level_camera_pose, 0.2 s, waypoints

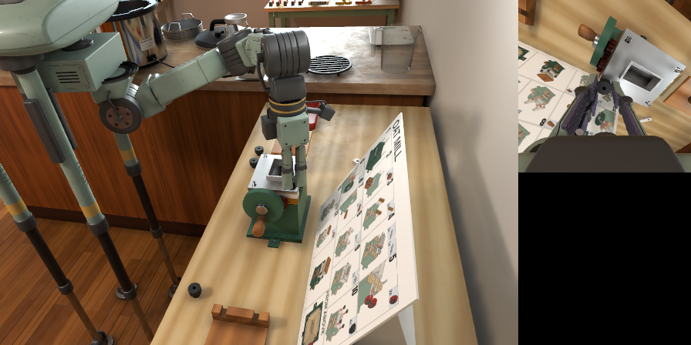R 21 475 620, 0 100 0, -23 0 97, 23. Base. Camera 645, -5 60 80, 100 9 0
R505619405500600500477500597023 B500500500

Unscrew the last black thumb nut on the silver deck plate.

R505619405500600500432500574014
